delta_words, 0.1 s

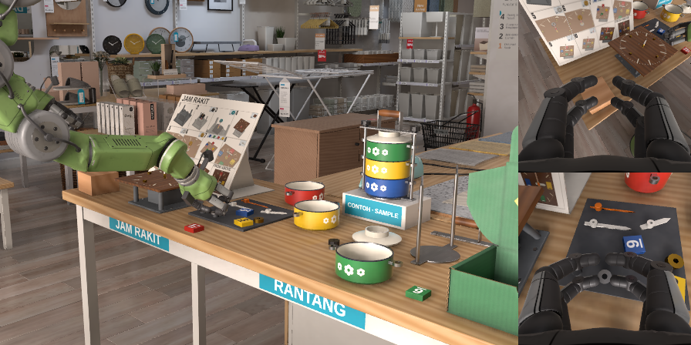R -105 433 1539, 41 68 61, 83 0 -55, 6, tips 18 -13 129, 18 9 128, -18 15 131, -18 -15 131. L -532 265 1782, 78 62 13, 17 0 -99, 21, tips 18 18 147, 18 -18 147, -18 -18 147, -18 18 147. Base. Camera 462, 0 22 98, 100 0 0

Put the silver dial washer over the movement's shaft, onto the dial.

R left 3 up 18 away 3 tipaway 0 close 2t500500500i500501500m500495498r500506497 L right 0 open 1t500500499i500500499m500500499r500500500 B500500500
